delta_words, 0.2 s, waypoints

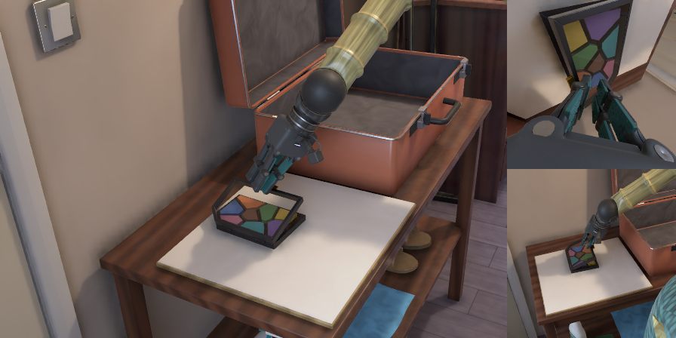R -29 651 1131, -58 82 1, -73 -51 -45, 14. Camera 748, -3 48 87, 100 7 0

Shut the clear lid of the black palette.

R right 2 down 17 away 11 tipaway 0
